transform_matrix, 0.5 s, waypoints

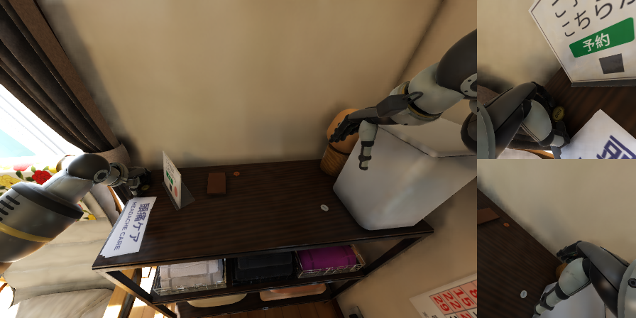R 532 -271 221, 0 0 -100, 100 0 0, 81, tips 13 -10 103, 18 89 104, 3 90 105, -11 90 102, -24 88 86. L 678 276 -3, 1 0 -100, -99 17 -1, 19, tips 14 -17 90, 14 -61 91, 5 -37 63, -8 -34 55, -18 -33 50. Camera 274 -9 417, 78 -8 -61, -10 -99 0
right matrix: 0.001 1.000 0.000 0.532 1.000 -0.001 0.000 -0.271 0.000 0.000 -1.000 0.221; gripper: 0.081; thumb: 0.013 -0.010 0.103; index: 0.018 0.089 0.104; middle: 0.003 0.090 0.105; ring: -0.011 0.090 0.102; little: -0.024 0.088 0.086
left matrix: -0.172 -0.985 0.010 0.678 -0.985 0.172 0.000 0.276 -0.002 -0.009 -1.000 -0.003; gripper: 0.019; thumb: 0.014 -0.017 0.090; index: 0.014 -0.061 0.091; middle: 0.005 -0.037 0.063; ring: -0.008 -0.034 0.055; little: -0.018 -0.033 0.050

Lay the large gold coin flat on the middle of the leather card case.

left matrix: -0.172 -0.985 0.003 0.677 -0.985 0.172 0.002 0.276 -0.002 -0.003 -1.000 -0.008; gripper: 0.010; thumb: 0.015 -0.022 0.090; index: 0.015 -0.054 0.092; ring: -0.008 -0.034 0.056; little: -0.018 -0.032 0.050
